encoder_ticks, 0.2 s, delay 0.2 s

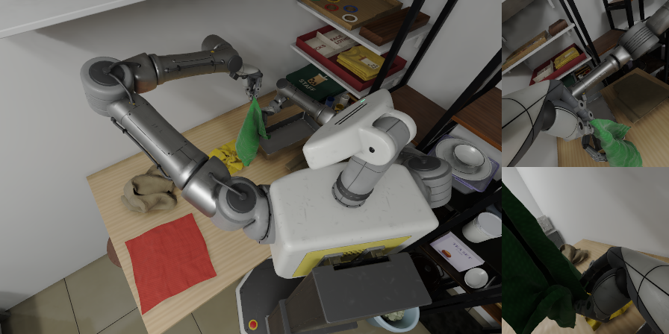R joints 62 9 -39 40 110 -82 -20, 623 93 176, -77 35 -54, 42 91 0, 22, tips 15 32 134, 25 70 135, 7 69 135, -11 70 131. L joints 103 68 -92 116 115 -41 -2, 594 109 422, -9 -4 -100, -42 91 0, 0, tips 18 -47 135, 28 -56 136, 6 -55 136, -11 -52 131. Torso joints 842. Base. Camera -163 246 1087, 55 -10 -83, -16 -99 2
2752,2149,1606,2506,3294,1118,1821,22,15,32,134,25,70,135,7,69,135,-11,70,131,3220,2816,1002,3368,3352,1584,2030,0,18,-47,135,28,-56,136,6,-55,136,-11,-52,131,842,0,0,2048

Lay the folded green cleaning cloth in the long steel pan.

2746,2152,1604,2524,3293,1124,1831,21,16,33,134,25,69,135,7,67,135,-11,69,131,3220,2816,1002,3368,3352,1584,2029,0,20,-63,129,23,-44,132,6,-49,133,-11,-51,131,842,0,0,2048
